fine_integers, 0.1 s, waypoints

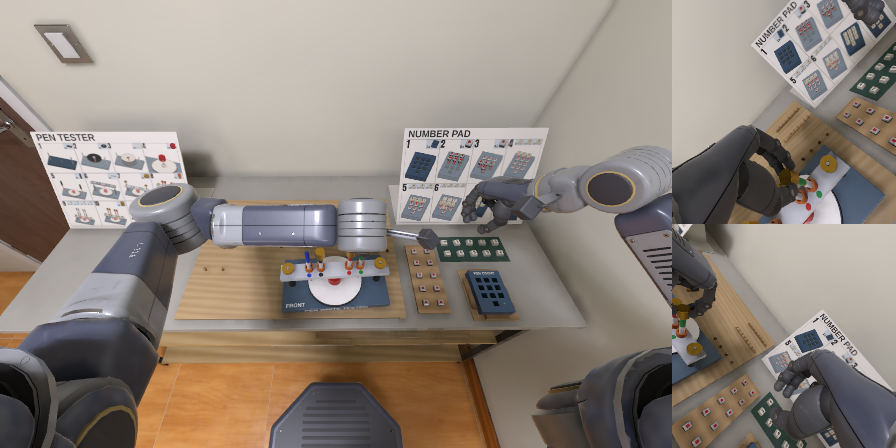R 439 -294 261, 0 0 -100, 93 38 0, 18, tips 15 30 124, 24 64 125, 6 63 126, -10 41 66, -22 39 59. L 424 -65 195, -2 4 -100, -98 19 2, 14, tips 15 -30 124, 24 -59 125, 6 -60 125, -10 -43 56, -22 -42 51. Base. Head 0 52. Camera 109 -2 676, 62 0 -79, 0 -100 0
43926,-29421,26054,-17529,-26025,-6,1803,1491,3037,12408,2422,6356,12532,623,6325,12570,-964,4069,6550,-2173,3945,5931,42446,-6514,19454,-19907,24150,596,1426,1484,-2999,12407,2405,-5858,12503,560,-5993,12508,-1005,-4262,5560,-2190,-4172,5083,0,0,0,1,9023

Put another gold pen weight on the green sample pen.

43940,-29355,26071,-17534,-26028,9,1773,1497,3027,12411,2421,6361,12531,619,6250,12579,-965,4059,6474,-2138,3942,5867,42425,-6322,19358,-19930,24189,553,44,1514,-4069,12118,2242,-5437,12335,627,-5428,12333,-1059,-4195,5603,-2153,-4170,5088,-17,18,-7,117,9079
